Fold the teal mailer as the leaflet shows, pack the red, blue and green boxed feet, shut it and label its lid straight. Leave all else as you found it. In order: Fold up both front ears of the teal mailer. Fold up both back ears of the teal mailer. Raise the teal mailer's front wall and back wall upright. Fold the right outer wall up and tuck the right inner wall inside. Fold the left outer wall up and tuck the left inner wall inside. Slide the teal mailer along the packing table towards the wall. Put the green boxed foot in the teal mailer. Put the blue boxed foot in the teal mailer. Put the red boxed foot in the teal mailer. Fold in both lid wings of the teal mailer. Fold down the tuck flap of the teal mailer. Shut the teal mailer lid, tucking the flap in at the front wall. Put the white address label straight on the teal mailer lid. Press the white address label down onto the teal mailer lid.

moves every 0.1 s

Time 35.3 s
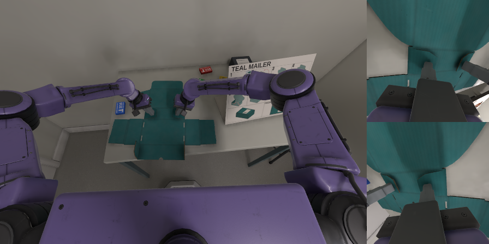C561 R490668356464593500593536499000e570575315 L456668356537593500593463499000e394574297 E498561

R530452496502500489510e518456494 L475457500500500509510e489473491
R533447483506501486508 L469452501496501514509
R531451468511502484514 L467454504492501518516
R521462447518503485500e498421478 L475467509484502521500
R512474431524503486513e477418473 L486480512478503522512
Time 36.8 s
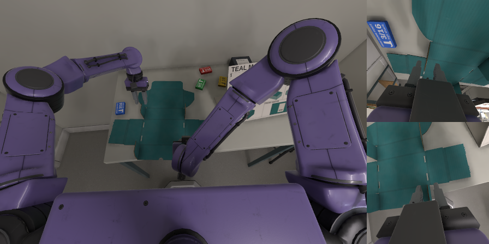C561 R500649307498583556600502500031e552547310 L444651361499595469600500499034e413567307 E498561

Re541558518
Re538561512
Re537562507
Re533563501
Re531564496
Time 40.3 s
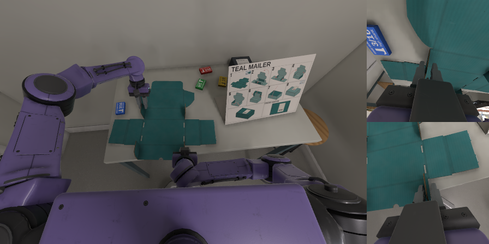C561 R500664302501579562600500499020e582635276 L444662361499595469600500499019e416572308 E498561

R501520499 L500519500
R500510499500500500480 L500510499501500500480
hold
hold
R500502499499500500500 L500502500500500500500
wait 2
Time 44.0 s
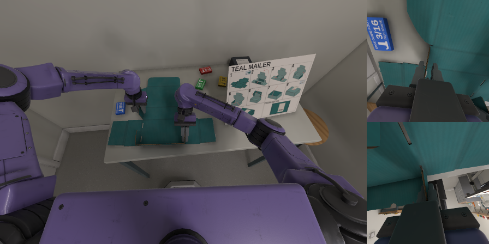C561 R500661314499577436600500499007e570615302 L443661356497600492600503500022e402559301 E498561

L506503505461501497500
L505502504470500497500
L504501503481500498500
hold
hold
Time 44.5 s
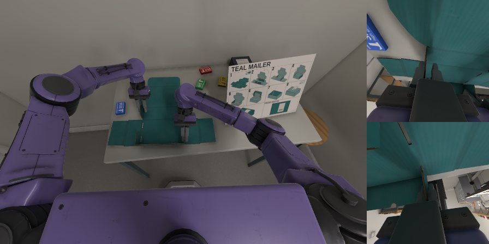C561 R500661314499577436600500499007e570615302 L444662357500591459600500499022e418573309 E498561

hold
hold
hold
L495502500494497500494
L492504500489495500500
L493504500
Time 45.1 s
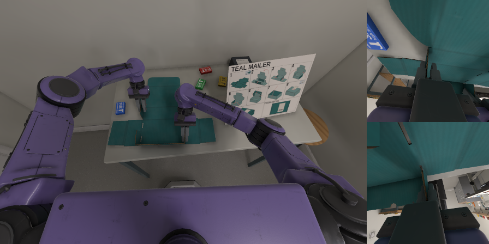C561 R500661314499577436600500499007e570615303 L443662357501589454600500502016e421577310 E498561

L496503500494498500484
L498501500
hold
hold
hold
hold
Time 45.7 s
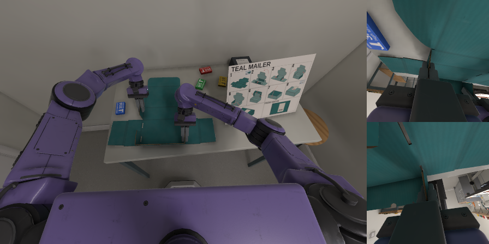C561 R500661314499577436600500499007e570615302 L442663357502587450600500504006e423580310 E498561

R500502500500500500515
hold
hold
hold
R500500499501500500500
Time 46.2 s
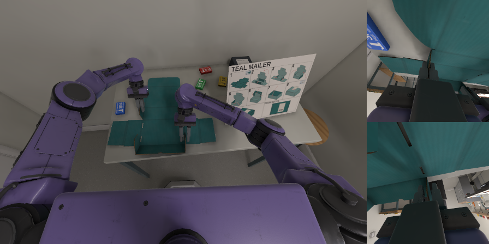C561 R500662314499577436600500499022e570615302 L442663356502586450600500503006e423580310 E498561

R500500499507500500500
R500501498514499500500e510507492
R500501497528499500500
R500502495540499500500e523518479
R501502494550499500500e526522473
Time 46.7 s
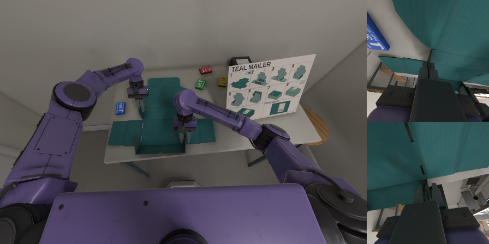C561 R500663313500593463600500500022e575619298 L442663356502586450600500503006e424581310 E498561

R500501494556499501500e524524469
R500500495559499501500e521523469
R499499495560498502500e518520471
R498498495559498502500e514515476
R498498495555498502500e510510482
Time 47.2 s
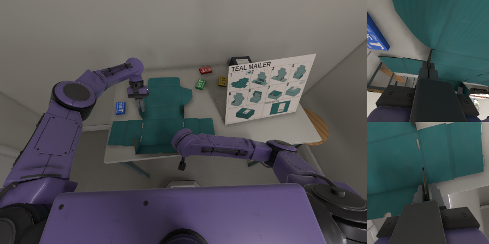C561 R500664311500591541600499502022e583627287 L442663357502586450600500504006e423580310 E498561

R498497495545498502500
R499498496534499502500
R499498498521499501500
R500499499
hold
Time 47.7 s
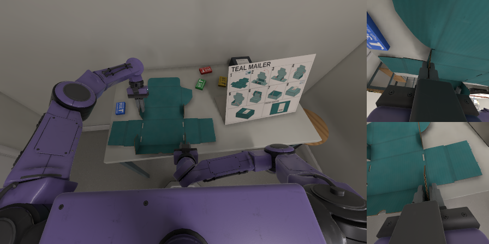C561 R500663309497570571600500504022e584629284 L442663356502586450600500504006e424580310 E498561

hold
hold
hold
R500499502495500500494
R499499503491500500500
R499499503491500500500
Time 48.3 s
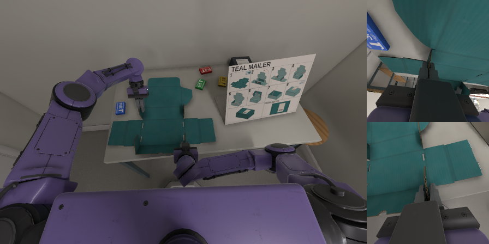C561 R500663310498573568600500504016e584628284 L442663356502586450600500504006e424580310 E498561

R500499502494500500484
R500499501
R500500500
hold
hold
L500499499505500501500
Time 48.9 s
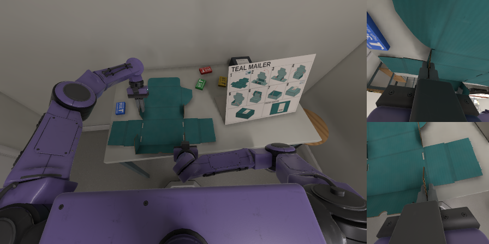C561 R500663310498576565600500504007e584628285 L442663356502586450600500503006e424580310 E498561

R500500500499500500500 L500497497510500501500
R500499502494500500500 L500496494519500501500e456458488
R500499504488500499500 L499494491526500501500
R500499508478500498500 L500493489531500501500
R500500510469500498500e494497507 L501493487533500500500
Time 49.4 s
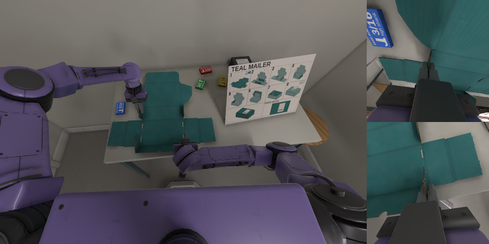C561 R500663312498585552600500504007e584627286 L441661354499598479600503505007e409565305 E498561

R499500512463500498500e490495511 L502494486533501499500
R499500513461501499500e487493515 L503495486533502499500e472464474
R499501513460501499500e484490519 L504496485532502500500e481467477
R499502513461501499500e483488520 L504498484532502500500e489473482
R499503512466501500500e484488518 L504500483531502500500e489484486
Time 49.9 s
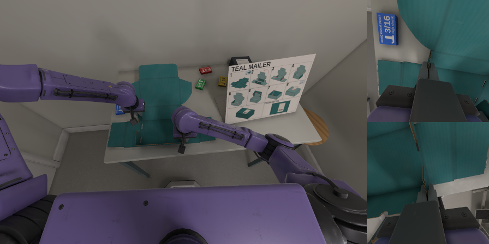C561 R500663316500600506600499504007e579624292 L441659350496597522600502506007e398549296 E498561

R499503510474501500500e486491514 L505502482531503500500e481503487
R498503506484501500500 L505504482531503500500
R498503504 L505506484532503500500
L505507486533502500500
L505508488533502500500
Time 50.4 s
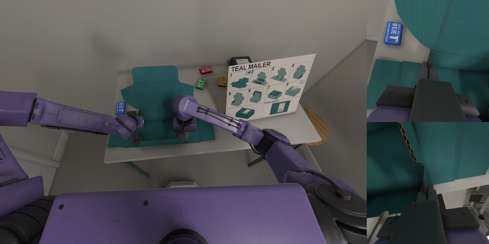C561 R500664318501598481600500504007e576622296 L442660344496575566600501505007e388556291 E498561

R499502502 L505507491529502501500
L504506494522502501500
L503506496514501501500
L502505498
hold
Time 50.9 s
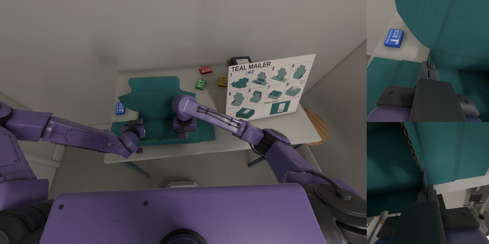C561 R500664318500598481600500504007e576622296 L442661341496557582600499505007e385570290 E498561

hold
hold
hold
R500502501501500500513
hold
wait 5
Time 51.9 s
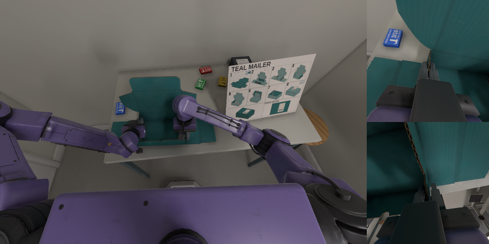C561 R500664318500598481600500504020e576622295 L443661341497558582600499504007e385570290 E498561

hold
R499495500 L498505500501500501500
R500485501
R500474501e502485512
R500465501e503480516
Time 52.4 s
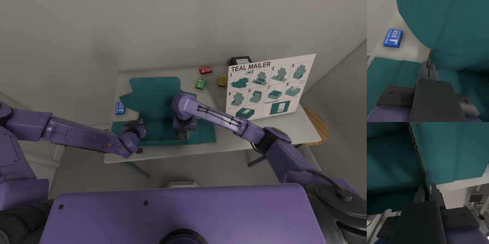C561 R500661318500598482600500504020e576620297 L443661341497557582600499504006e385570290 E498561

R500462500e502477517
R500463500e502476517
R505470502500500499497e506479512
R513480506501500499500
R528488512503500500494
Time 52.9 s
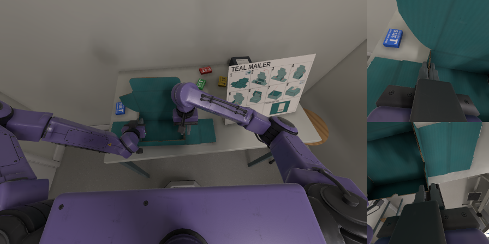C561 R501648319501599483600500504017e578612303 L443661341497557582600499504006e385570290 E498561

R546492520505499500500
R561496527507499501496
R571501532508499500500
R574509535509499500495
R572518535509499500500e547496467
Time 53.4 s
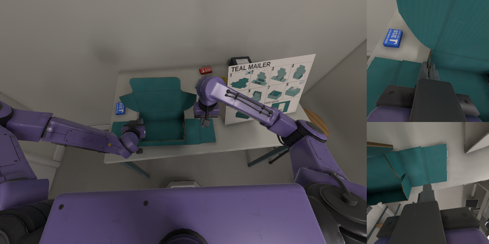C561 R523647329500600492600501505000e596609295 L443661341497557582600499504006e385570290 E498561

R563530531508499500500e537503466
R550542524506499499500e526505471
R534547516504499499500e516506479
R520544509
R510533504
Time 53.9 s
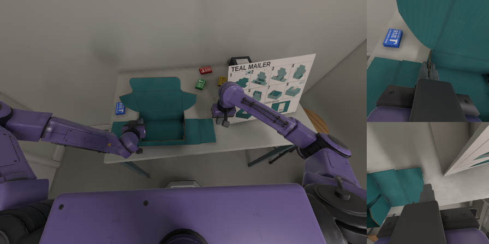C561 R543661338500600499600500506000e607610285 L443661341497557582600499504006e385570290 E498561

R504519501
hold
hold
hold
hold
R498509495500501500500
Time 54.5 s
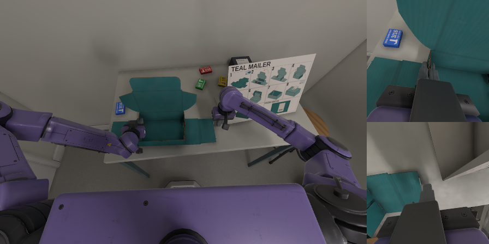C561 R544666338500600500600500506000e607611284 L443661341497557582600499504006e385570290 E498561

R496516491500502500500
R495519491
R495514495
R494508498e496507498
R493501499500500502500
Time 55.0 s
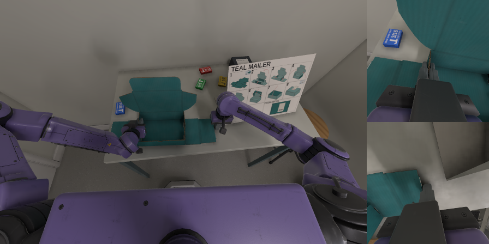C561 R542671336500600500600500504000e607613283 L443661341497557582600499504006e385570290 E498561

R491493499500500511500
R490484500499500522500e520486488
R487478500499500531500e529476483
R483475500498500536500e529473483
R477476500499500534500e522478486
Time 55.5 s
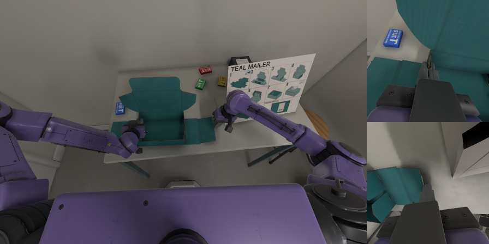C561 R538666335473596499596527504000e613608278 L442661341497557582600499504007e385570290 E498561

R471479501499500529500
R465484502499500523500
R464489504499500517500
R470497505500500509500
R479506506501500502500
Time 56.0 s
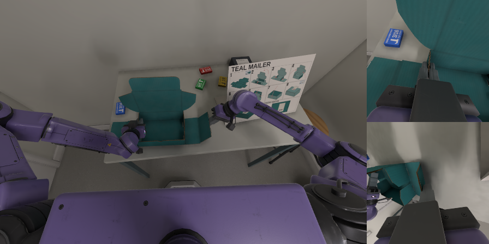C561 R528660336445584498584555504000e615606277 L443661341497557582600499505007e385570290 E498561

R487510505502501497500
R490510505504503494500e491508506 L500505501
R489497503508505490500e495503505
R484483501512507488500e494500508
R475473500517508486500e489499515
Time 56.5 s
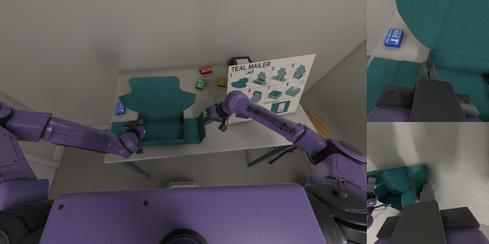C561 R523660337453588506588547504000e612608280 L442661341497557582600499505007e385570290 E498561

R468470500519509486500e483502521
R465473500522510490500e481507518
R466478501523510495520e482511512
R468488501522509501500e484516504
R468497500520508504530e483520500
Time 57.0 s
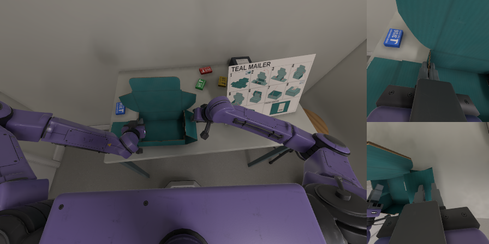C561 R510651337467587536594534504020e606611286 L443661341497557582600499504007e385570291 E498561

R466504500516506502500e477523503
R465507501512504499506e468524507
R467510503509503493500
R471513504506502489500
R480517506504501483500
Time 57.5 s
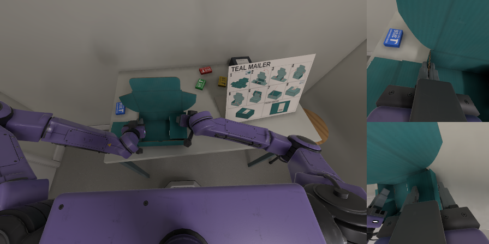C561 R497653337472580552595530504052e594619289 L443661341497557582600499504007e385570291 E498561

R490520507502500479500
R499522507501500478500
R505522506501500479497e475506507
R512523504501500482500e484506502
R516523503501500484480
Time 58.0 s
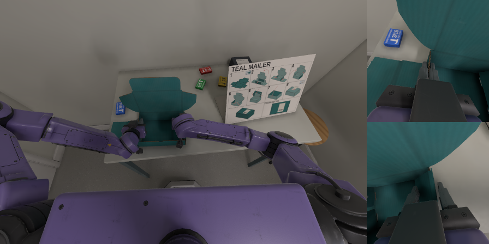C561 R496661339495584555600504504050e581622293 L443661341497557582600499504007e385570291 E498561

R514517502500500486500
R509510502500500488469
R506507502500500490500
hold
R506507502499501495500
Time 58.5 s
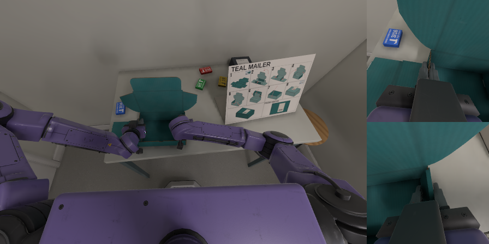C561 R498664340503583556600493505030e579623294 L443661341498557582600500503006e385570291 E498561

R505507502499501497500
R505506502499501499500
R505506502499501502500
R505505502499501504500
R504504502499501504500
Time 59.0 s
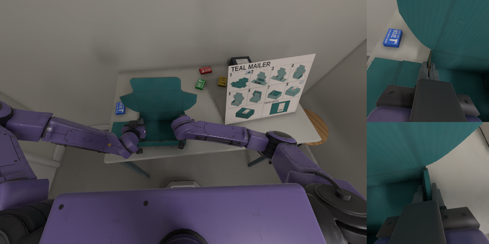C561 R499664340499583555600498505019e581622294 L443661341498557582600500503006e385570291 E498561

R503504502499501503500
hold
hold
hold
R501504502499500499500
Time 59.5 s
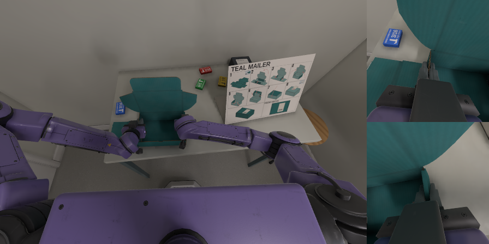C561 R499664340496583555600502504014e583621293 L443661341497557582600499503006e385570291 E498561

hold
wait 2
R501506502499500496521e494504499
R501508502499500492516
R501508502500500489500
R501508502500500488493
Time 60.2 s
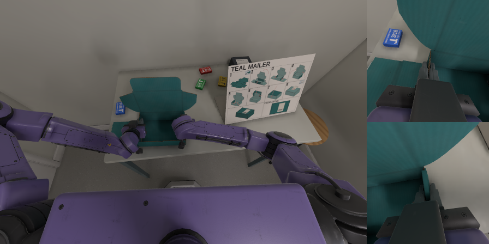C561 R499664340502583555600495504016e581622294 L443661341497557582600500503006e385570291 E498561

R500508502500500490492
R500508502499500493492
R499507501499500496500
R498507501499501499500
R498506501499501502500
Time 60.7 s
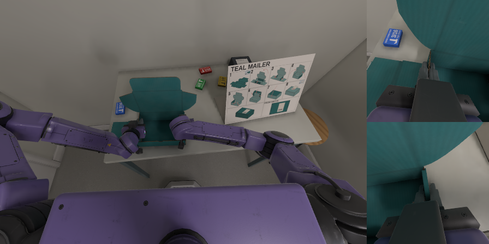C561 R500664340505583556600491504015e579622294 L443661341497557582600500504006e385570291 E498561

R498505501499501504500
R498504501499500507500
R498503502499500507500
R499503502499500506500
hold
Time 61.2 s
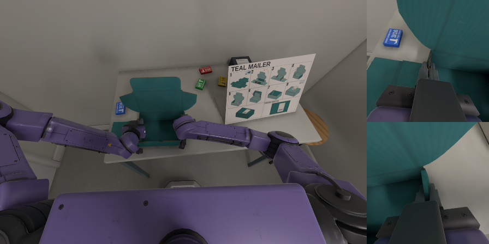C561 R499664340498583555600499504013e582622294 L443661341497557582600499504006e385570291 E498561

hold
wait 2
R500508502
R500512502e500504496
R500516502
R500519502499500500504
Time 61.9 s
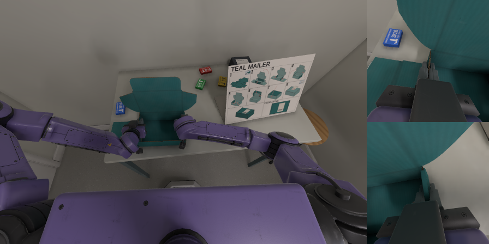C561 R499665340498583555600500504014e583622293 L443661341497557582600499504006e385570291 E498561

R500520501
R500519502
hold
R500514502
R500513502
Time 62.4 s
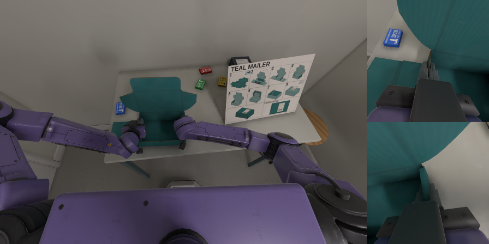C561 R499667340498584554600500504014e582622293 L443661341497557582600499504006e385570291 E498561

hold
hold
L500502502500500500500
hold
hold
hold
L500501502500500500500
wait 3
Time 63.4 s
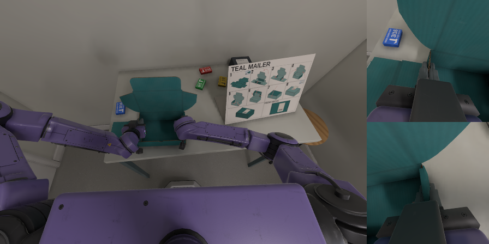C561 R499667340498584554600500504014e582622293 L443661341498557582600499504007e385570291 E498561

R500508502 L500502502500500500513
R500505502 L499501502500500501500
R500504502 L498495503501500502500
L497487502
L497478502
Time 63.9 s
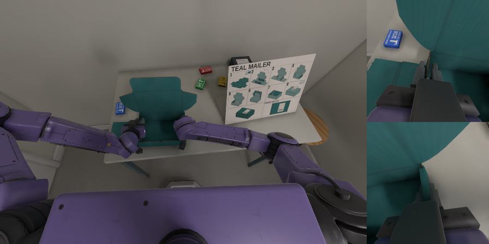C561 R499667339498584553600500504013e582622293 L443659341497557582600500503020e385569290 E498561

L498472501
L499470501
L498472501499500500497
L491479499494500500500
L479487497487499500494
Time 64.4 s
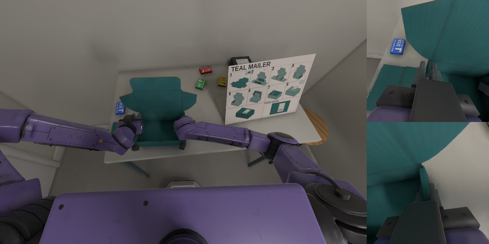C561 R499667340498584553600500504013e582622293 L442648341497558581600500503017e380562284 E498561

L461493492476499500500e474475450
L448495488466499499496e474470440
L444499485461500498500e486461449
L445501485461500496500e505451470
L445505486462499496495e516453490
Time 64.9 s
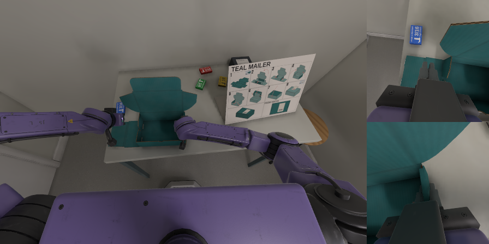C561 R500667340498584553600500504013e583622293 L423647336497586550600502503005e374549266 E498561

L440511488461498497500e515471503
L440521488462499498500e509495514
L450535489468500497500e504515523
L463545491476500497500e502525527
L477545495e503525526
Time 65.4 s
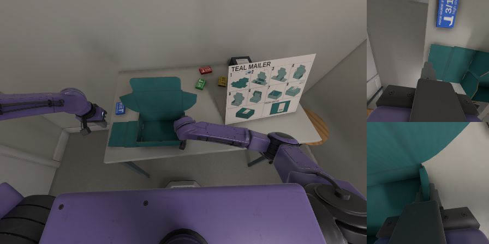C561 R500667339498584553600500504013e583622293 L402656331500600506600500504000e377546270 E498561

L487537498e503520520
L495524499e502512512
Le501506506
hold
hold
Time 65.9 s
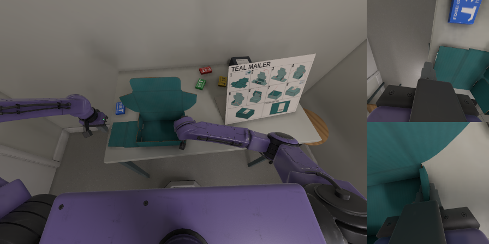C561 R499667340498584553600500504013e583622293 L399666330500600500600500504000e378551275 E498561

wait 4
L500501502
hold
hold
hold
L500502501
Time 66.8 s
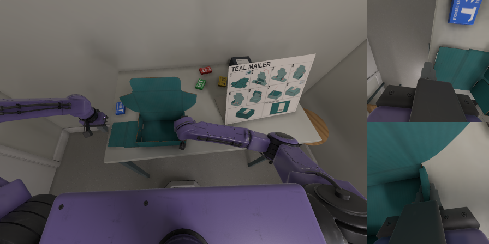C561 R499667340498584553600500504013e583622293 L399666330500600500600500504000e378551275 E498561

L502508500
L505516498
L506518498
L506515499
L506508501
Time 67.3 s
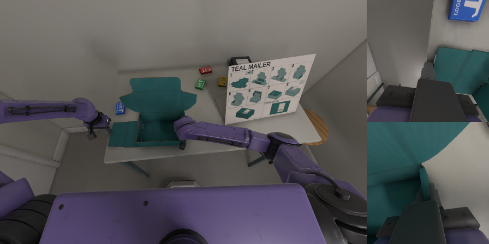C561 R499667339498584553600500504013e583622293 L401671329500600500600500504000e379553278 E498561

L507501501500500499500
L508493501500500490500e485510482
L510485501500500479500e472521463
R500504502 L513479502501500469500e465532450
L517476502502500463500
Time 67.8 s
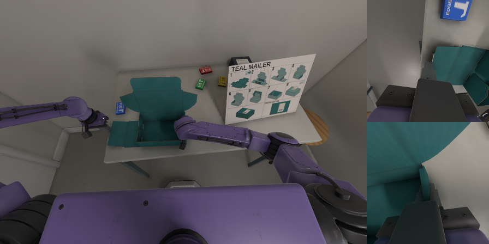C561 R500667340498585553600500504014e583622293 L404667330521598500598479504000e373558271 E498561

L523477503502499465500
L529480504502499470500
L535484505502500476500
L536489507501500482500
L528497508501500490500
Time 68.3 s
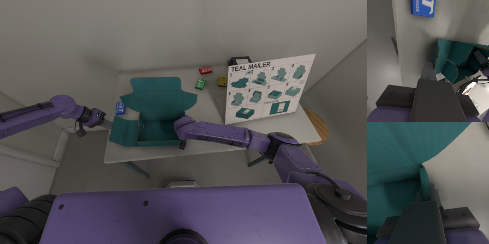C561 R500667340498585553600499504014e583622293 L415660331554584502584446503000e368566263 E498561

L519506508500499498500
L513511507501498503500
L511509506503497507500
L511497504507495510500
L515483503512494513500e499479488
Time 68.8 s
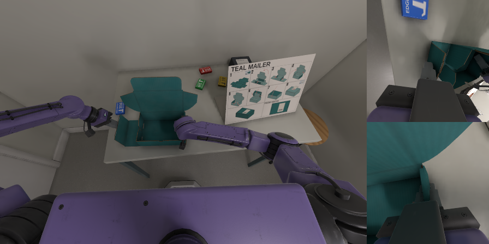C561 R500667340499585553600499503014e582622293 L419662333547588508588452504000e370564266 E498561

L524472503516492515500e503466489
L532469504518491516500e514450501
L533473504519492511500e523445511
L529480502519493506500e521455510
L528488499517494501520e506485501
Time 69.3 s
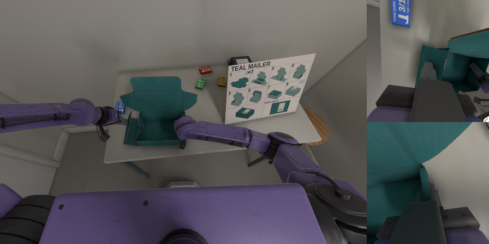C561 R499667340498585553600500504014e582622293 L430651334529589534594467505000e374547267 E498561

L530496498517495497500e486525488
L532502501516495496540e477551486
L532505504515495499527e484552498
L531506507512495504508
L529508509509496509500
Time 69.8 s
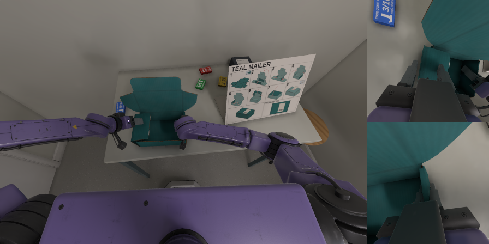C561 R500667340498585553600500505014e583622293 L443653334526581552594467504052e371559266 E498561

L525512509505497513500
L517518510503499517500
L508521509501500520500
L500523507500500521500
L492523505499500520497
